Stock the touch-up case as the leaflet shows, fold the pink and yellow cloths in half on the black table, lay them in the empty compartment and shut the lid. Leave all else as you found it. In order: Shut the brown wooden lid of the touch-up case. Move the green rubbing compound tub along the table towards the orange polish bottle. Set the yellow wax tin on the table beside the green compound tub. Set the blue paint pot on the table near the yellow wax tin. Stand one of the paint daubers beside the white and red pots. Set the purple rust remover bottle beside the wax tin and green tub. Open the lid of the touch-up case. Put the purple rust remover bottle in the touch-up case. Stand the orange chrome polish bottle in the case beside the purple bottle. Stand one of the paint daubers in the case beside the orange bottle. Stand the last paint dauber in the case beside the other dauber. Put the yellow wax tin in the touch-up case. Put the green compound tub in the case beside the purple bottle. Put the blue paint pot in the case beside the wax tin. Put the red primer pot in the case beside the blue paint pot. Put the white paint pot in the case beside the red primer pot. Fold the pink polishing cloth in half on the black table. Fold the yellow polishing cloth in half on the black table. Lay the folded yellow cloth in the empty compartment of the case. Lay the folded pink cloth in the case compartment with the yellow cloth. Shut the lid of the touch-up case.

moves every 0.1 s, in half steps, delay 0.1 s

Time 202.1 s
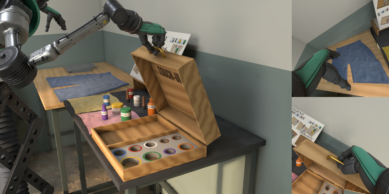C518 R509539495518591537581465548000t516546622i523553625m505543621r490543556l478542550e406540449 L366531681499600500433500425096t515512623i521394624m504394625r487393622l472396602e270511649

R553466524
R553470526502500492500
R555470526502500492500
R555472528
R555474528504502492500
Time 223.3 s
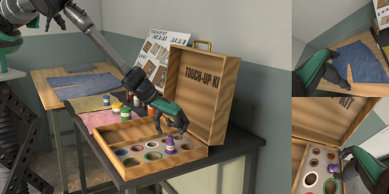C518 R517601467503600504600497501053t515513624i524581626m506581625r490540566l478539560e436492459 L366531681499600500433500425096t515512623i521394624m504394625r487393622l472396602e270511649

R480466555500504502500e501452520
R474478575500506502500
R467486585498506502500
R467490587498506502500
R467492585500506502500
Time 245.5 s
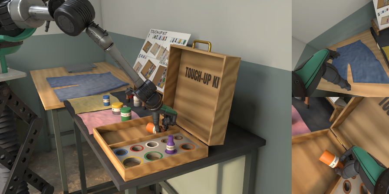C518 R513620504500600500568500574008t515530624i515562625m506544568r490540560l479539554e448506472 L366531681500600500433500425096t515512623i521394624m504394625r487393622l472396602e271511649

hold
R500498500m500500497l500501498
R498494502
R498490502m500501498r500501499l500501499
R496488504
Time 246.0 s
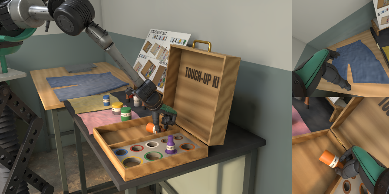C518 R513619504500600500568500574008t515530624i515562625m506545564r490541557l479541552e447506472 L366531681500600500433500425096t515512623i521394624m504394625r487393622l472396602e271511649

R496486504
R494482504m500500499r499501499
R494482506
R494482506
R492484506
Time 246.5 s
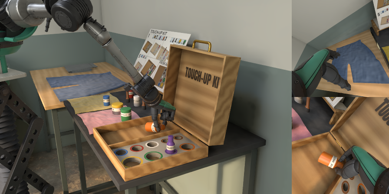C518 R511616505500600500568500574008t515530624i515562625m506545562r490542556l478542551e447503471 L366531681500600500433500425096t515512623i521394624m504394625r487393622l472396602e271511649

R492484508
R490484508
R490484508
R490486508
R490486510
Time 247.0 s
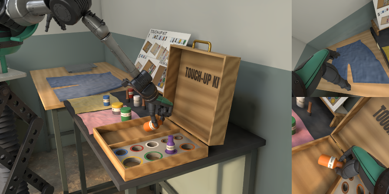C518 R509612507500600500568500574008t515530624i515562625m506545562r490542556l478542551e446498470 L366531681500600500433500425096t515512623i521394624m504394625r487393622l472396602e271511649

R490486510
R488488510
R488490510
R488490510
R486490512
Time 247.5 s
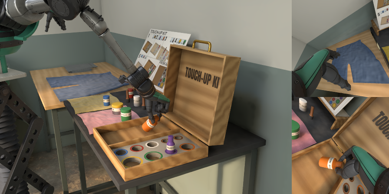C518 R506609510500600500568500574008t515531624i515561625m506545562r490542556l478542551e445495470 L366531681500600500433500425096t515512623i521394624m504394625r487393622l472396602e271511649

R486492512
R486494512
R488494512
R486494514
R486496512
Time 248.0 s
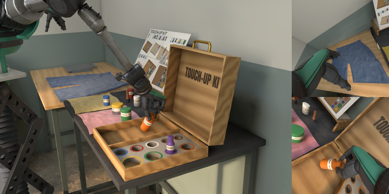C518 R503607513500600500568500574007t515531624i515561625m506545562r490542556l478542551e444492469 L366531681500600500433500425096t515512623i521394624m504394625r487393622l472396602e271511649

R486496512
R486498512
R486498514
R486500514
R486500512
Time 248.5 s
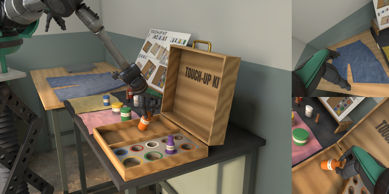C518 R499607516500600500568500574007t515531624i515561625m506545562r490542556l478542551e443492467 L366531681500600500433500425096t515512623i521394624m504394625r487393622l472396602e271511649

R488500512
R490502510
R490502508
R492502506
hold
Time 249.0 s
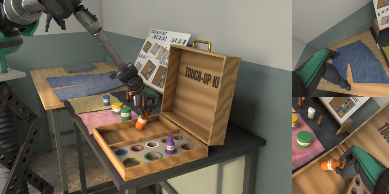C518 R497607519500600500568500574007t515531624i515561625m506545562r490542556l478542551e442493466 L366531681500600500433500425096t515512623i521394624m504394625r487393622l472396602e271511649

hold
hold
R498502502498500498500
R496502502496500496500
R492502504492502494500
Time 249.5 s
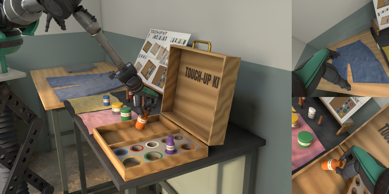C518 R496607519501600499568500574007t515531623i515561625m506545562r490542556l478542551e442493465 L366531681500600500433500425096t515512623i521394624m504394625r487393622l472396602e271511649

R490502504490502492500
R488502508490500488500
R488502510490500486500
R490502510488500486500
R490504510488500488500
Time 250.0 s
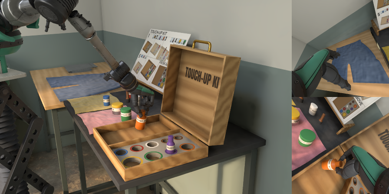C518 R494607521511599491568499573007t515531623i515561625m506545562r490542556l478542551e439496461 L366531681500600500433500425096t515512623i521394624m504394625r487393622l472396602e271511649

R490504510488500488500
R488504510488500486500
R488504508486500486500
R490504508488500488500
R492504508490500488500
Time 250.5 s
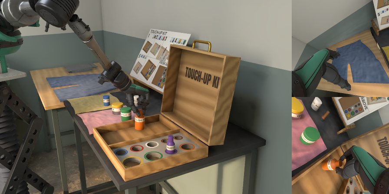C518 R491607523522596481568499574005t515532623i516560625m506545562r490542556l478542551e439499461 L366531681500600500433500425096t515512623i521394624m504394625r487393622l472396602e271511649

R492504508490500490500
R494502506492500492500
R496502504
R498502502498500498500
hold
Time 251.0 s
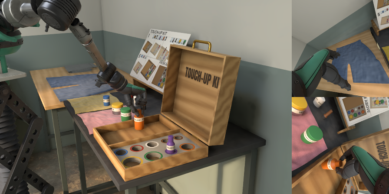C518 R490607524529592475568499574005t515532623i516560625m506545562r490542556l478542551e440501462 L366531681500600500433500425096t515512623i521394624m504394625r487393622l472396602e271511649

hold
Rt501505499i501495498r500501500
Rt500502500i500498500r500501500
Rt500499500i500501500r500499500
Rt500499500i500501500r500499500
Rt500498500i500502500
Rt501497500i500502500
R500500500t501494500i500507500m500500502r500500501l500499501
Rt500488500i499513500r500498503l500499504
Ri500512500m500499507r500499506l500499503
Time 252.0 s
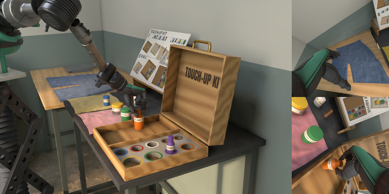C518 R490608524529592475568499574014t515526624i516567625m506545563r490542557l478541552e440502462 L366531681500600500433500425096t515512623i521394624m504394625r487393622l472396602e271511649

Rt500493501i500508500m500500506r500499504l501499506
Rm500500506r500500503l501499504
Rm500499505r500500502l501499503
Rt500499500m500499504r500500502
Rr500500502l500500501
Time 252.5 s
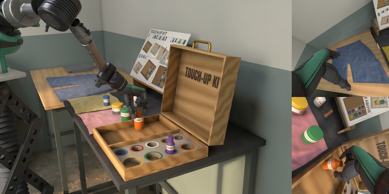C518 R490608524529592475568499574028t515517625i515577625m506544573r490540563l479539558e440502462 L366531681500600500433500425096t515512623i521394624m504394625r487393622l472396602e271511649

Rr500500502l500500501
Rr500500502
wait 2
R500496500502504502500
R500490500506508504500
R502484500508514508500
R502482498510520510500
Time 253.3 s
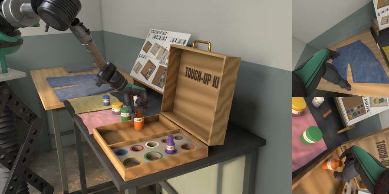C518 R490607524527593475570499572029t515516624i515577625m506544574r490540566l478539559e440501462 L366531681500600500433500425096t515512623i521394624m504394625r487393622l472396602e271511649

R502484498512524510500
R502488498512526508500
R502490500512528506500
R502490500510532504500
R500490500508532502500
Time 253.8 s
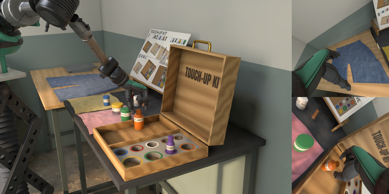C518 R490604524515597480583498555029t515516624i515577625m506544574r490540566l478539559e439499461 L366531681500600500433500425096t515512623i521394624m504394625r487393622l472396602e271511649

R498490500508532500500
R500492502508532500500
R500492500508532500500
R500492500508532500500
R500492500508532502500
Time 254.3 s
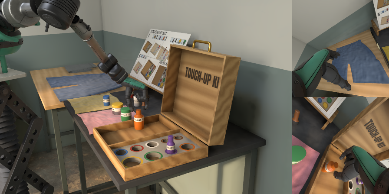C518 R490601524509598484596496529029t515516624i515577625m506544574r490540566l478539559e440501462 L366531681500600500433500425096t515512623i521394624m504394625r487393622l472396602e271511649

R500492502508532502500
R500494500508532500500
R498494500508530500500
R498494500508530500500
R498496500508532502500
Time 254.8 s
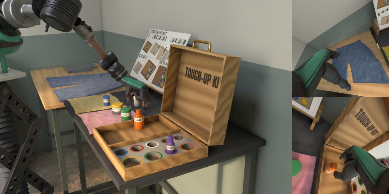C518 R490600525504599490600496500029t515516624i515577625m506544574r490540566l478539559e441503463 L366531681500600500433500425096t515512623i521394624m504394625r487393622l472396602e271511649

R500496500508532502500
R500496500508532500500
R500496500508532500500
R500496500508528502500
R500496498506524502500
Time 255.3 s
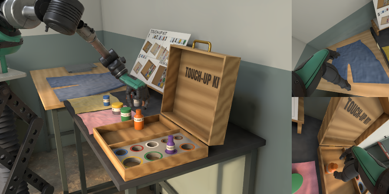C518 R489599525501600497596498472029t515516624i515577625m506544574r490540566l478539559e442506464 L366531681500600500433500425096t515512623i521394624m504394625r487393622l472396602e271511649

R498496500504518500500
R500498500502512500500
hold
R500500500
hold
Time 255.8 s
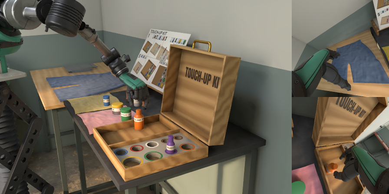C518 R489598525500600500591500458029t515516624i515577625m506544574r490540566l478539559e443507465 L366531681500600500433500425096t515512623i521394624m504394625r487393622l472396602e271511649

hold
Rt500499500i500502500m500500501
Rt500493501i501509502m499501512r500499505l501500501
Rt500483501i503515502m498511533r499502527l501498514
Rt500477499i505522499m498541546r497528550l499510538
Rt500479497i505519497m499554536r497561547l495542546
Rm500543515r499559525l491561527
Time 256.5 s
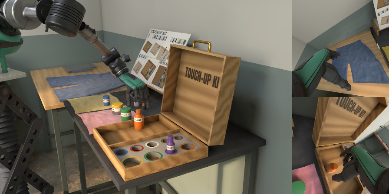C518 R489598525500600500591500458060t515500625i518594627m504557610r489544597l480537578e443507465 L366531681500600500433500425096t515512623i521394624m504394625r487393622l472396602e271511649

Rm500523501r500532504l494551503
Rm500512500r500514498l499524494
Rm500507500r500508499l500510495
hold
hold
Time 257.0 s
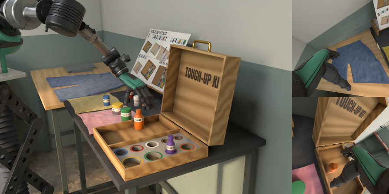C518 R489598525500600500591500458096t515488623i521606624m504606626r487605622l472602604e443507465 L366531681500600500433500425096t515512623i521394624m504394625r487393622l472396602e271511649

hold
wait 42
Rt500502501i500498501m500499500r500499500
R500502500t500513502i500490501m500494500r500493500l501496503
R500506500t500518502i500486501m500488500r500488500l501491505
R500512500i500488500m500488500r500489500
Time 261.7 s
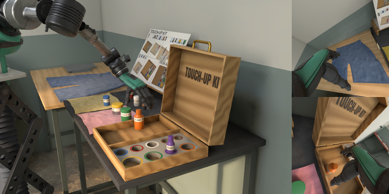C518 R489599525500600500591500458089t515495625i521598626m504602625r488602622l472602603e443507465 L366531681500600500433500425096t515512623i521394624m504394625r487393622l472396602e271511649

R500514500t500510500i500489500m500488500r500489500l500492504
R500518500t500509500i500489500m500488500r500489500l500490503
R500520500t500503500i500495500m500488500r500489500l500489502
R500522502t500503500i500496500m500495500r500496500
R500520500t500502500m500497500r500496500l500496500
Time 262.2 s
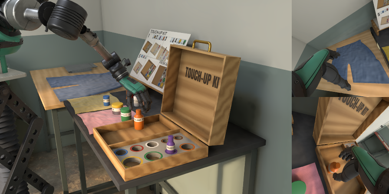C518 R489603525500600500591500459057t515510625i521583626m504582625r488584622l472585609e443509466 L366531681500600500433500425096t515512623i521394624m504394625r487393622l472396602e271511649

R500520500l500499500
R500522500t500499500m500499500
R500522502t501506499i500495499m500497499
R500520500t500501500i500499500m500499500
R500520500502500500500t500508499i500496500m500498500
